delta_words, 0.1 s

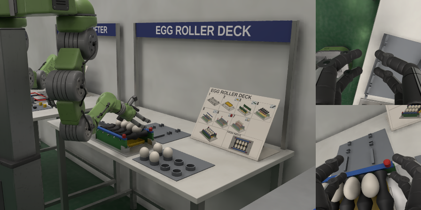R -85 441 1589, 56 47 68, 58 36 -73, 85, tips 18 -51 147, 18 50 147, -18 50 147, -18 -51 146. L -596 446 1897, 0 100 0, 59 0 81, 22, tips 18 18 147, 18 -19 147, -18 -19 147, -18 19 146. Base. Camera 1434, 0 23 97, 100 0 0

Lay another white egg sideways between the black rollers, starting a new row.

R right 20 up 5 near 6 tipnear 3 cw 3 tipleft 7 close 24t500514500i500488500m500488500r500512500 L right 0 close 1t500500500i500500500m500500500r500500500 B500500500
